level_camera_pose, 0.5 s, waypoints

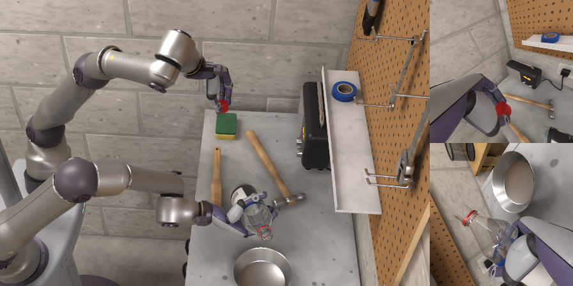R 139 1179 912, 87 -34 36, 45 84 -30, 39, tips 16 17 136, 25 76 137, 5 70 136, -14 75 132. L 19 994 1099, 19 96 -20, -41 -11 -90, 25, tips 17 -34 136, 25 -75 138, 6 -76 138, -14 -71 134. Camera 1313, 0 72 70, 100 0 0
R535795478587466536545584470039t500500500i500500500m500500500r500500500 L505749525519596480459489410025t500500500i500500500m500500500r500500500

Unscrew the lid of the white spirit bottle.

R535797479588465533543587478024t503511499i501492499m500498499r499498500 L505748525519596480459489410010t504466485i498525491m500513495
